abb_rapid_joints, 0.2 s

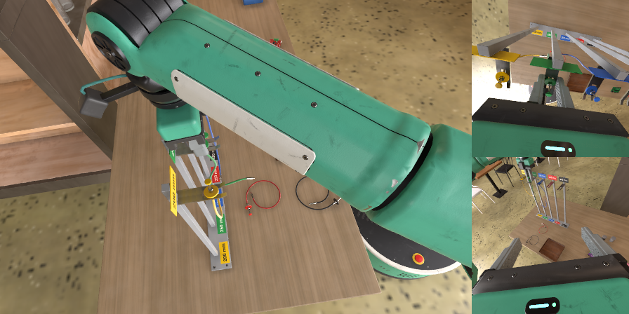R joints 83 31 -34 100 -80 84 -5, 572 -74 668, 21 83 -52, 97 -25 -1, 110. L joints 123 62 -117 70 -74 100 44, 609 568 464, -5 -4 -100, 61 -79 1, 21. Torso joints 735. Camera 416 732 829, 30 -39 -87, -87 -49 -8
T_ROB_R: MoveAbsJ [82.6,31.3,-34.3,100.2,-79.5,83.9,-5.2], vmax, fine, tool0;
T_ROB_R: g_MoveTo 110.0;
T_ROB_L: MoveAbsJ [123.2,61.5,-117.0,70.1,-73.8,100.0,44.1], vmax, fine, tool0;
T_ROB_L: g_MoveTo 21.1;
Set_torso [734.7];

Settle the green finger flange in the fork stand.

T_ROB_L: MoveAbsJ [123.1,61.6,-117.0,70.1,-73.9,99.8,44.1], vmax, fine, tool0;
T_ROB_L: g_MoveTo 18.7;
